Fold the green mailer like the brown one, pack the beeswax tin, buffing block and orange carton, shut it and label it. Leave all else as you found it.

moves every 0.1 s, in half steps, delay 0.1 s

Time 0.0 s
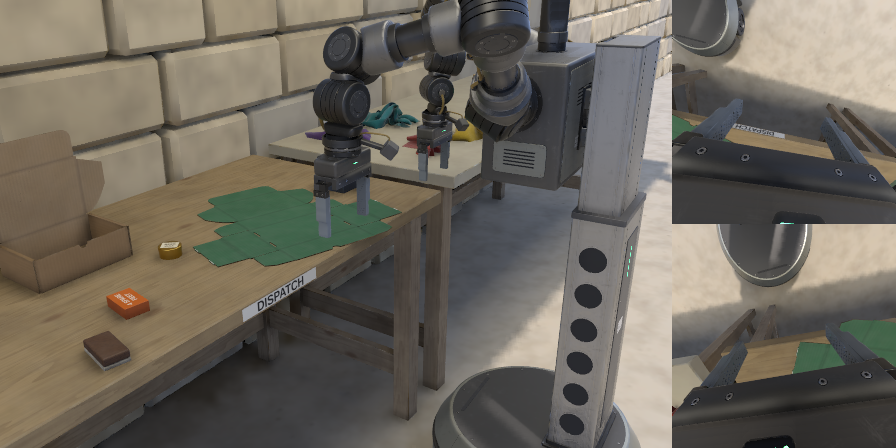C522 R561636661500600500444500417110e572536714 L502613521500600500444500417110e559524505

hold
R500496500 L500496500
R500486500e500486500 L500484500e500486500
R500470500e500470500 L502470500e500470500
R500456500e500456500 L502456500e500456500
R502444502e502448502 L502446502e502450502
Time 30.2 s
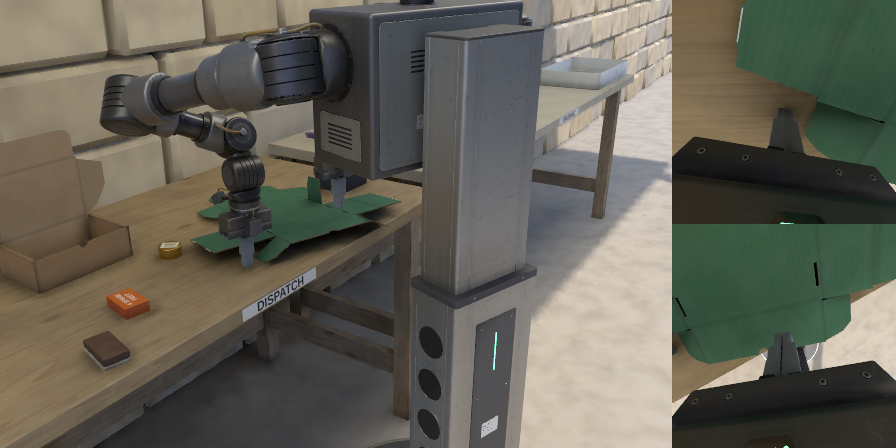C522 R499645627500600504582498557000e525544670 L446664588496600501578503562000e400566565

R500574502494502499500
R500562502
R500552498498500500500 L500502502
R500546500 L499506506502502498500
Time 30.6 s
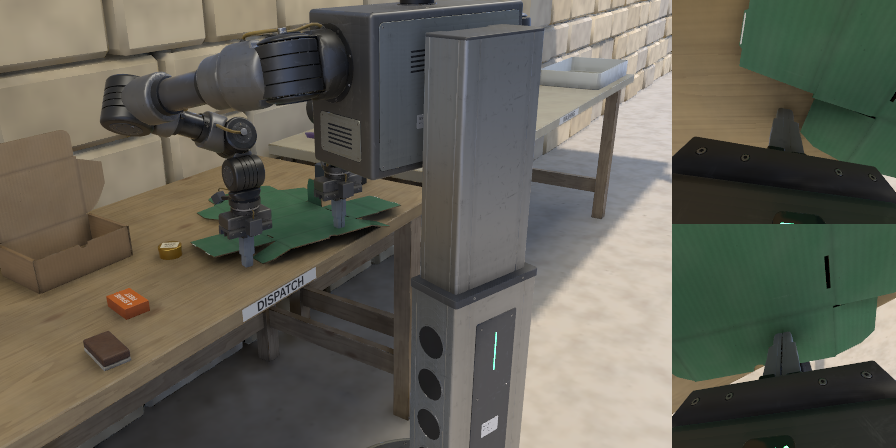C522 R499660627500600500583500556000e527559671 L446664589496600501578503563000e400566566

R500536500 L500508508
R500524500 L500508508504500497500
R500514500 L499506506504500497500
hold
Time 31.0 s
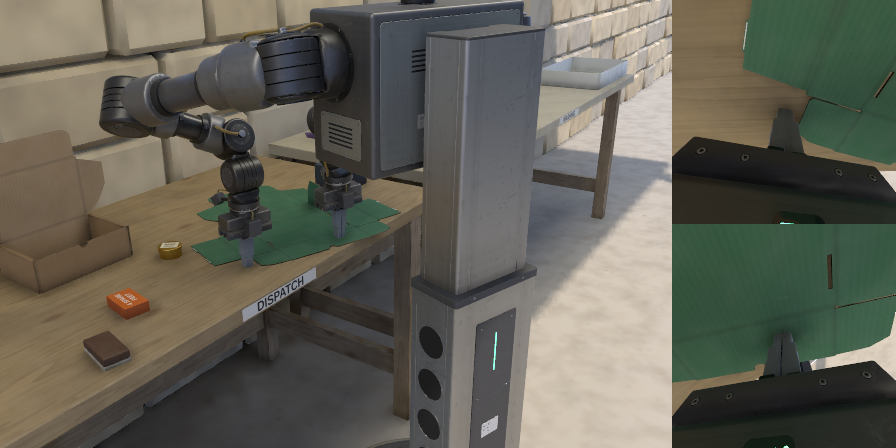C522 R499664628500600500583500556000e528562670 L446665589498600502578501562000e399567564

hold
hold
L513504516
L525504524500500500500
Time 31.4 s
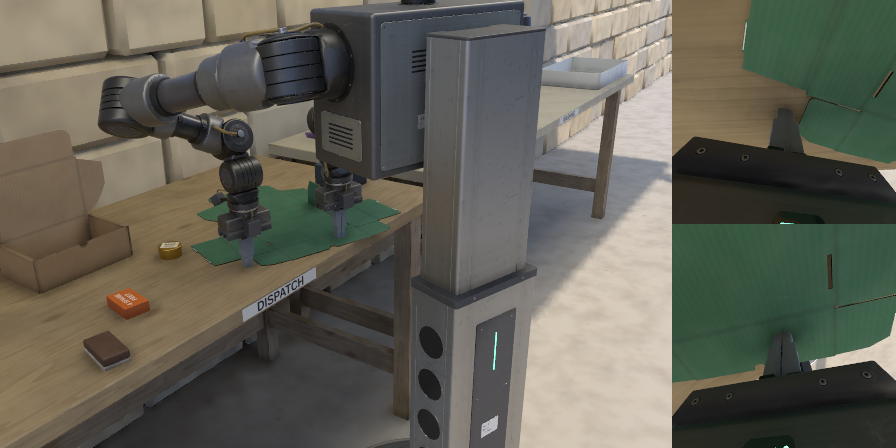C522 R499664628500600500583500556000e528562670 L446665589498600502579500562000e399567563

L525504522
hold
hold
L505502505502500498500
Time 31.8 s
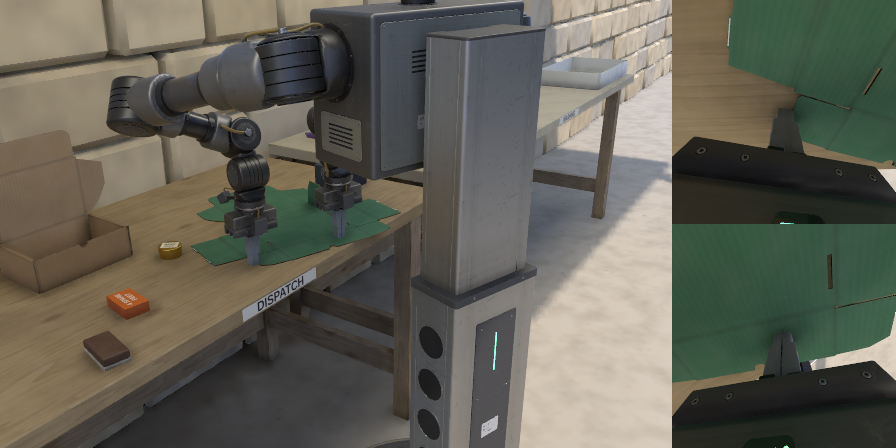C522 R499664628500600500583500556000e528562670 L449665592498600501579501562000e402568568

L505498507495500493500
L505490507487500488500e497484505
L508480509478504482500e498474511
L510472510473508477500e501472514
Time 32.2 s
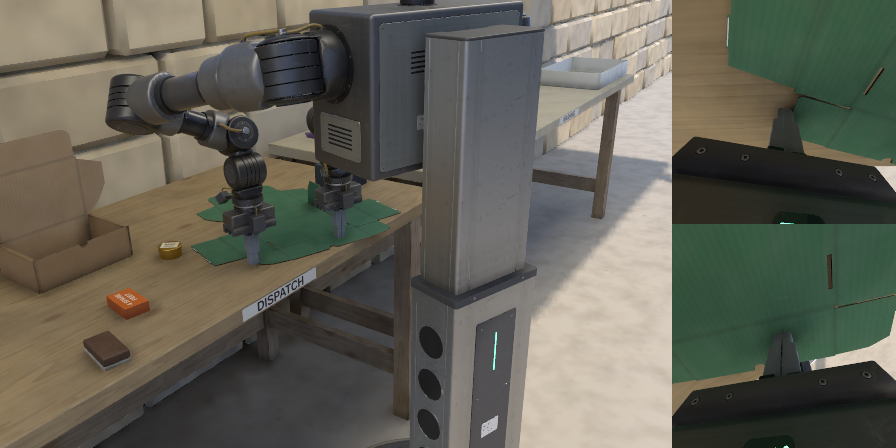C522 R499664628500600500583500556000e528562670 L449664592502600495579501561000e401567568

L513466516473512477500
L518460519478514480500
L525458522487510488500
L529460525
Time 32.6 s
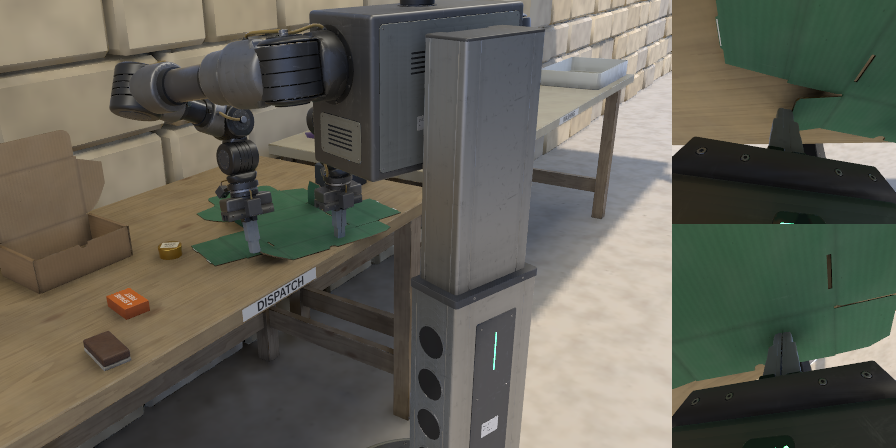C522 R499664628500600500583499556000e528562670 L451656593514596476584501554000e403561573

L534468526504500499500
L536476528511496504500
L541484531518494509500
L543488530523496514500
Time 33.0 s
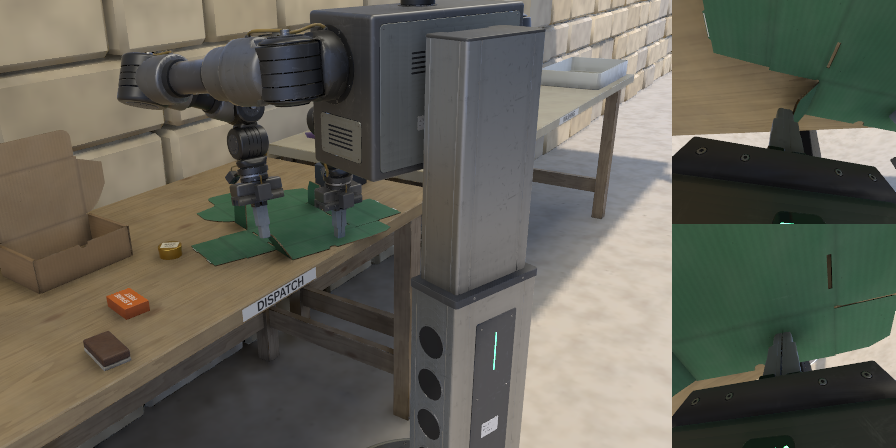C522 R499664628500600500583500556000e528562670 L459650598512598482584500555000e406557579

L543498530527498513500
L545512532530498508500
L545528532527498503500
L541538531526498499500
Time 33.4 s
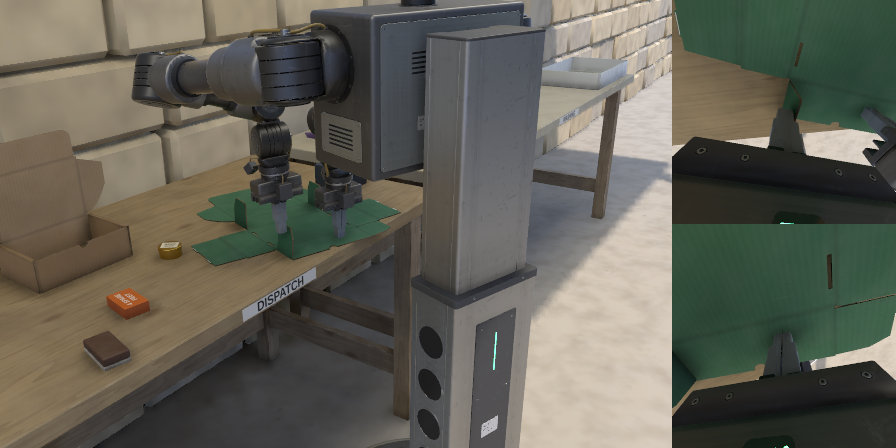C522 R499664628500600500583500556000e528562670 L467650604505600499583496556000e410558583

L536548526524500495500e507548496
L526552519521500492500
L514548511513500491500
L505538505507498495500
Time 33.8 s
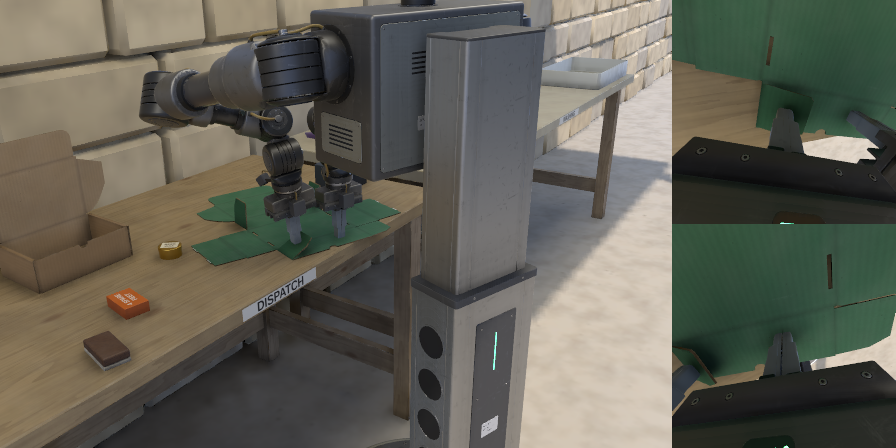C522 R499664628500600500583500556000e528562670 L473660609508599514582485555000e413568583

L500522502
L500510502500500498500
hold
hold
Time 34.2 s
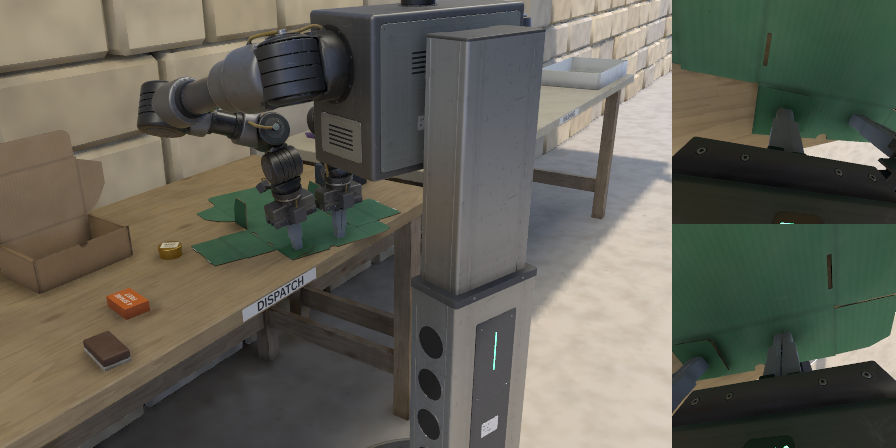C522 R499664628500600500583500556000e528562670 L474662609510598516582483555000e412572581

hold
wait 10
R502494502
R509474506e504470509 L500506502
R530452519500502502500e523456526 L508494509
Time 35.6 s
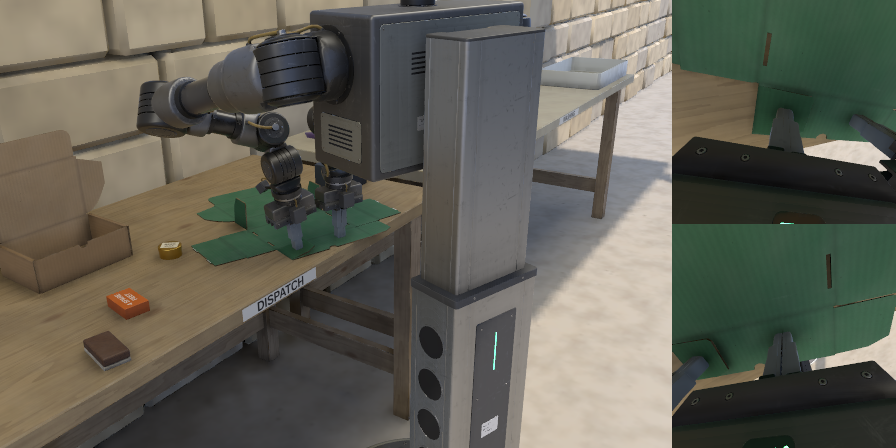C522 R499663628500600500583500556000e528562671 L474662609511598515582483555000e412572581

R555442532502506502500e545452540 L522480516
R583454549502508502500e574460555 L543472532
R601474558502508502500e593474559 L555480542
R610494562502508502500e607488556 L543508534
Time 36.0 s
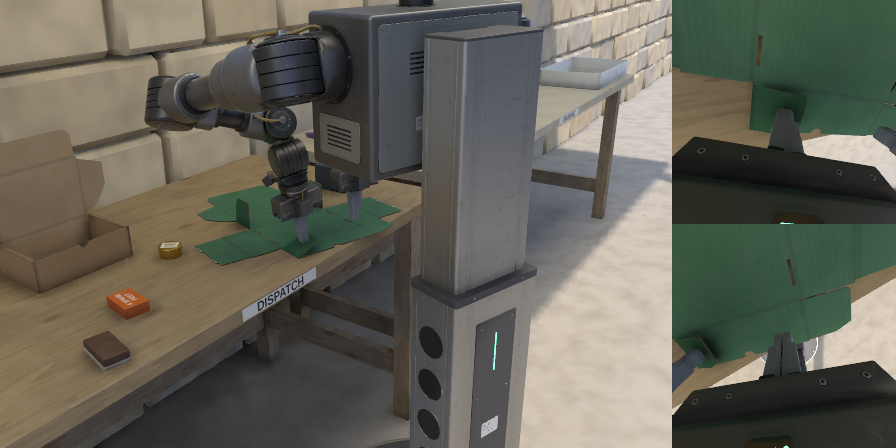C522 R511653635499600501585500553000e536554678 L479659613511598515582482555000e415570585

R607510558 L519534515
R587524546 L500540502
R565538532 L495534497
R536546519 L495532497
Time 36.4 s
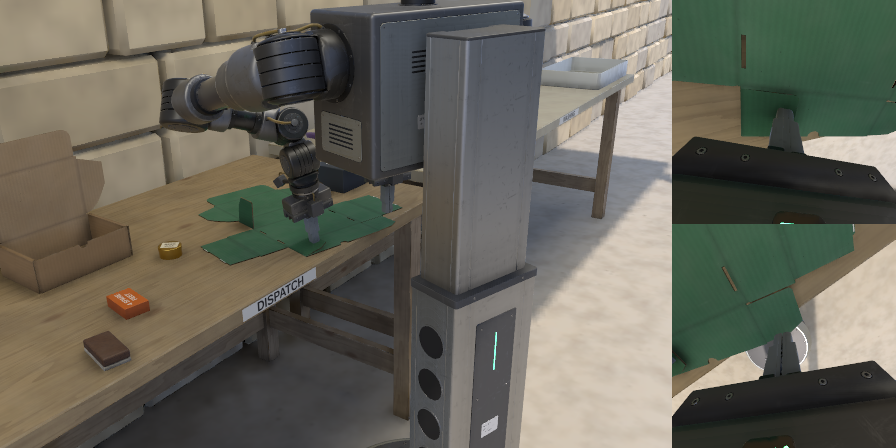C522 R531656645498600502586501551000e558554688 L484662617511598516582482555000e421572589

R514550511
R501542506
R496530503
R496514503
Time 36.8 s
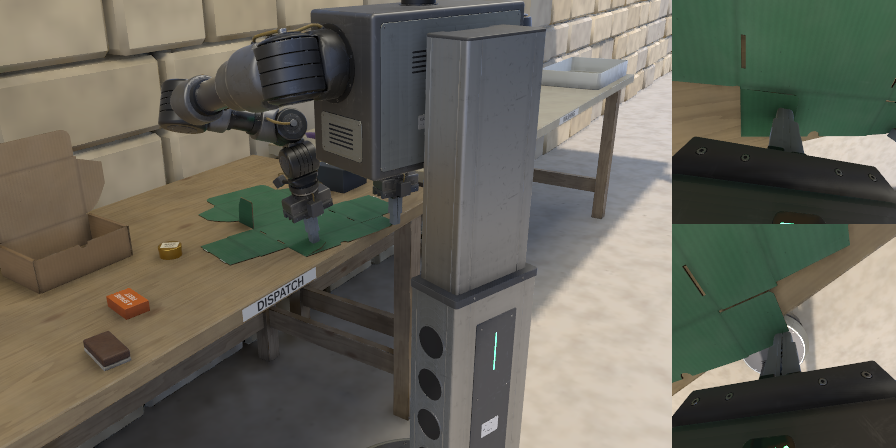C522 R535664647498600502586500551000e565561689 L484662617512598516581481555000e420573589

R496514503
hold
hold
R496498503 L495524495
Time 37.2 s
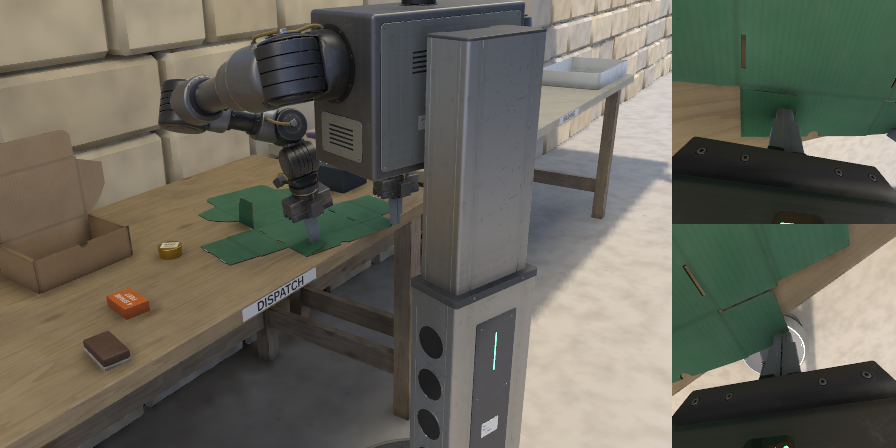C522 R535664647498600503586500551000e565562689 L484662617512598516581481555000e420573589

R498486509 L493516493
R501482545498492500500e531468510 L493514493
R504490575500484500500e562478514
R504510562500486500500e561508508
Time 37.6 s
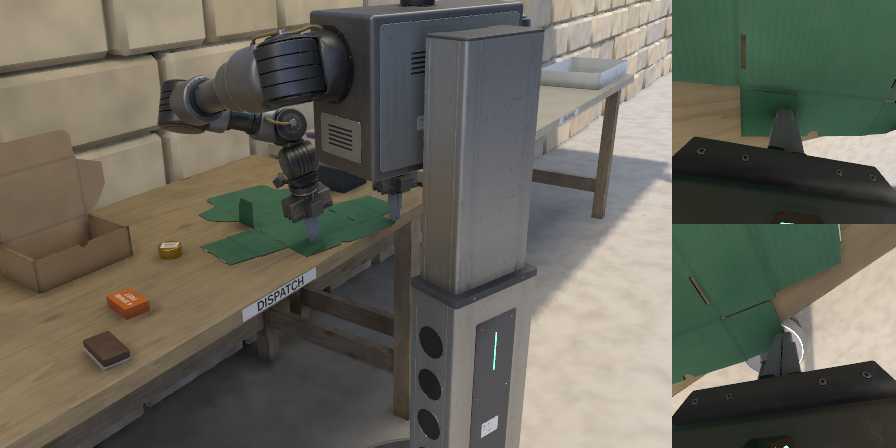C522 R535662653498600502584500554000e567559690 L484662617512598516581481555000e420573589

R503524526e530528498
R499520504
R496508499
R486504491
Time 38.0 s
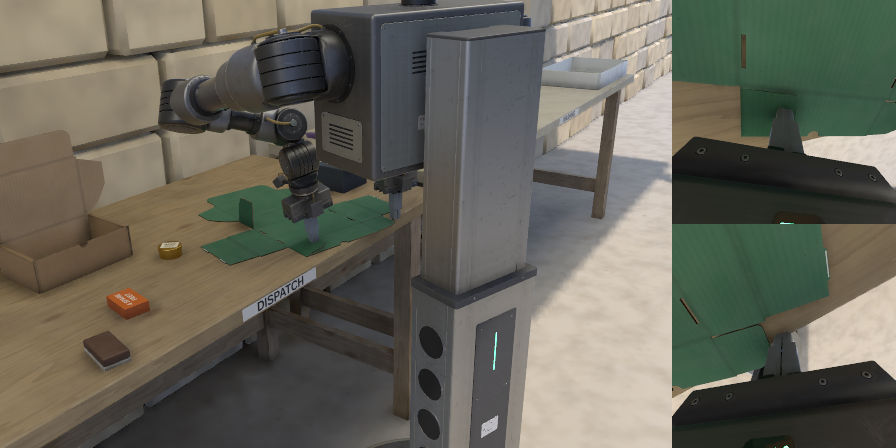C522 R536665658498600502582500558000e575561690 L483662617511598516581481555000e420573589

R477504484
R476504482
hold
hold
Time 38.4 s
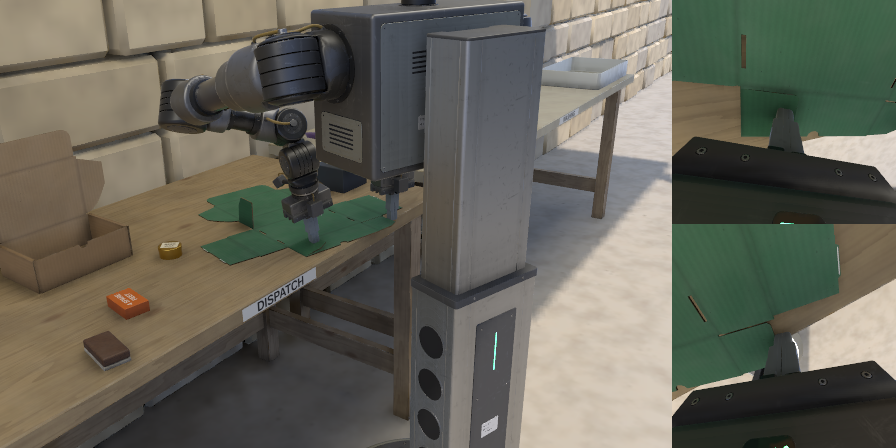C522 R533665657499600502582500558000e572561690 L483662616511598516581482555000e420573589

R493502495498500500500
R491498496491500496500
R491490494484500491500
R491480494477498484500
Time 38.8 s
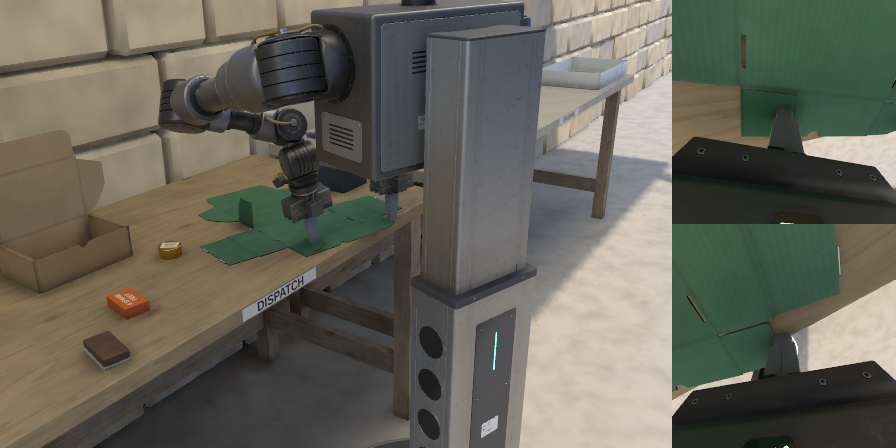C522 R533664656501600499582500558000e571561690 L483662616511598516581482555000e420573589

R489474494472492481500
R484466491469486479500
R479460488474484483500
R473458485484490489500
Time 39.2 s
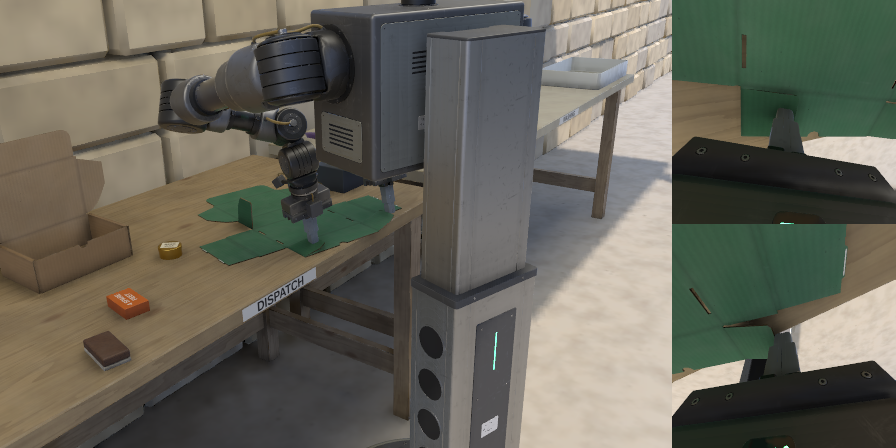C522 R532659655516597482577499563000e567557690 L483662616511598516581482555000e420572589

R469462479495496497500
R467468476503502506500
R464474472508504511500
R459482469513506514500
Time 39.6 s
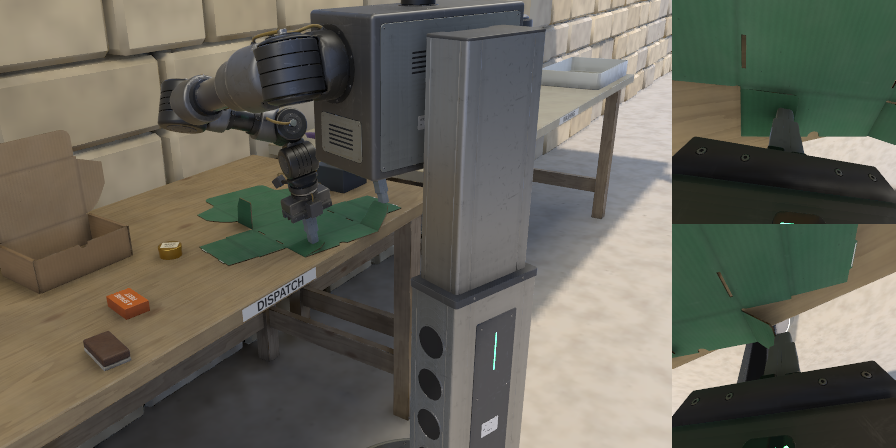C522 R527651652518596480576500565000e561552689 L483662616511598516581482555000e420572589

R459488467520504517500e466488490
R457498466521504522500
R457512466517502525500
R457528466511502526500
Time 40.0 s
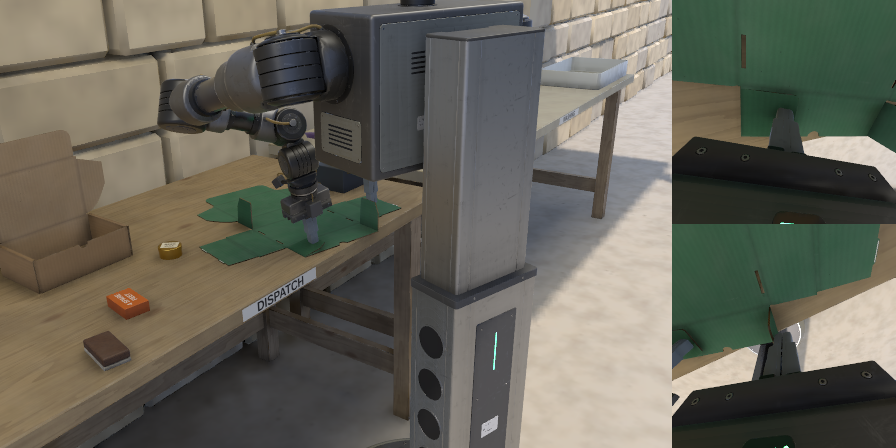C522 R519649645504600492578502563000e556551687 L483662616511598516581482555000e420572589

R457538468507500525500
R464548474502500522500
R472552481498502521500
R484548489497502515500
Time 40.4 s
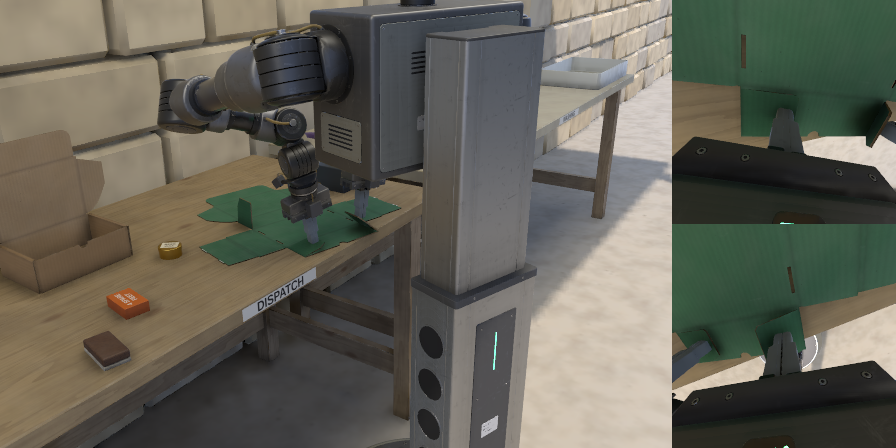C522 R511657639488599496577512563000e553559685 L483662616511598516581482555000e420572589

R493538495496500509500
R498522500
hold
hold
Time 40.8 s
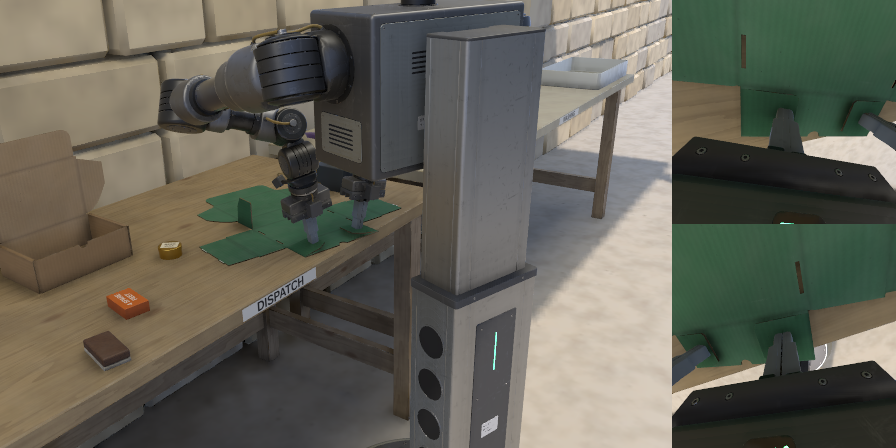C522 R510662638482598494576518562000e557567685 L483662616511598516581482555000e420572589

L500500502
L503484506498496500540
L502464518498482500540
L498454529496464501540
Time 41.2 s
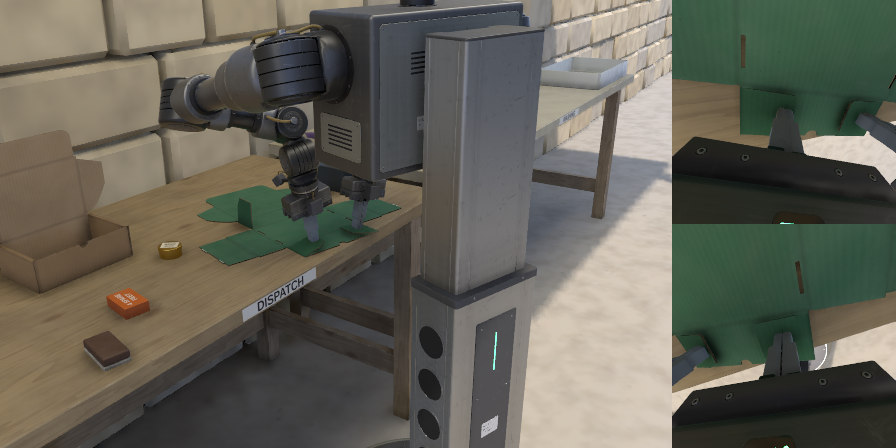C522 R510662638482598494576518562000e557567685 L483660617510598515580483557005e421572590

L492464542494442499540
L486478552489424498540e521476524
L481488557489412496540e528468529
L479492559489408496540e530466531
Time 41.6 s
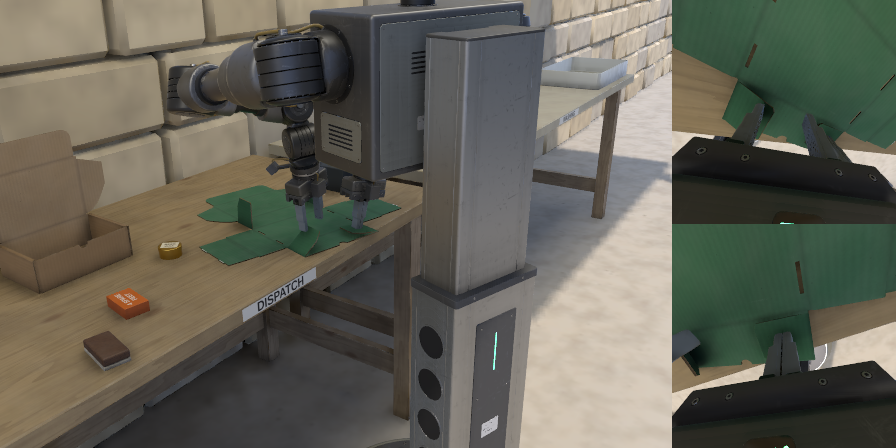C522 R510662638482598494576518562000e557567685 L481653625505599513548486586062e424566594

L479498557489406498531e532476528
L479502557487404498500e536482528
L480514553487406498500e537500523
R500506502 L483528548489412498500e534520516
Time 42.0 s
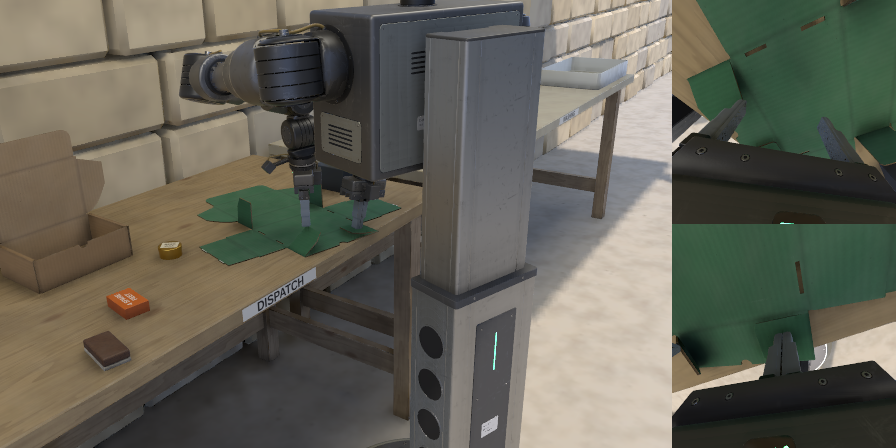C522 R510662638482598494576518562000e557567685 L477653637500600506484494599101e430560600

R500494502 L487542537491426498500
R500474502 L489548527494444499500
R500442500500504500500e491452506 L495546515498466498500
R500422500500510500540e487432507 L499540506500484500500
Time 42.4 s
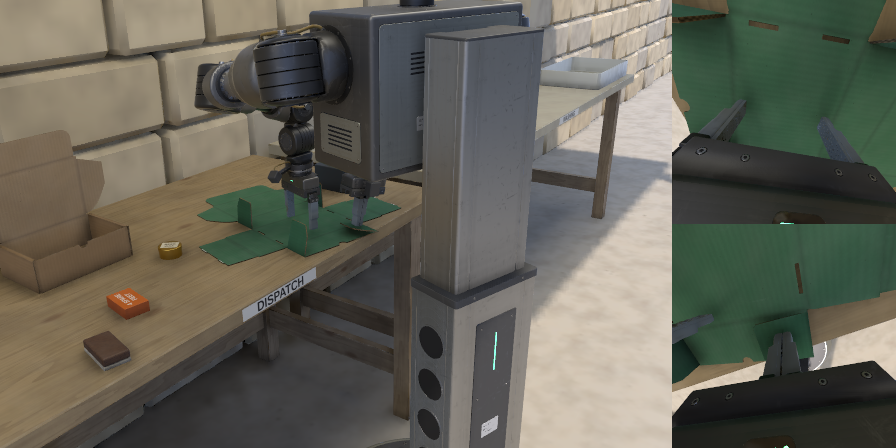C522 R510659638482598494577518562000e557566686 L474661644500600500441500580101e437566603

R502424502499526496540 L500528500500494500500
R507442505499544494540 L500522498
R510466510496564491540
R511486514494580489540
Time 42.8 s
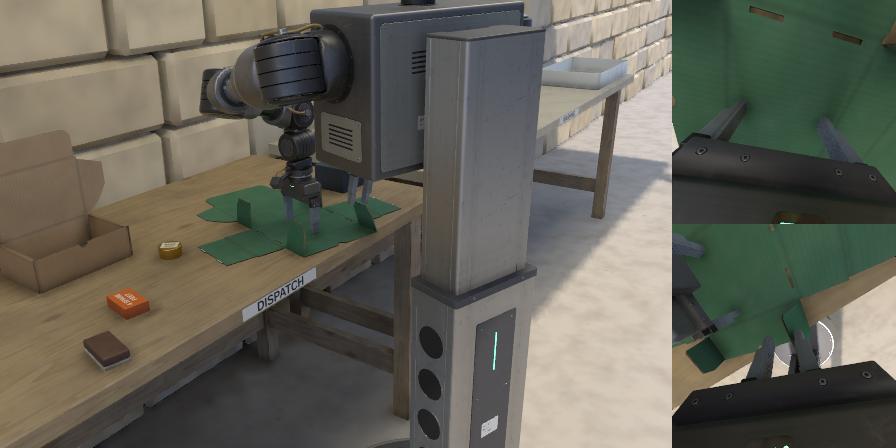C522 R511645638484599498591515537043e554552686 L474664644500600500437500578100e439569603

R511494514494590489540e481482496
R513496512494592489527
R513496512494592489500
R513496512494590489500
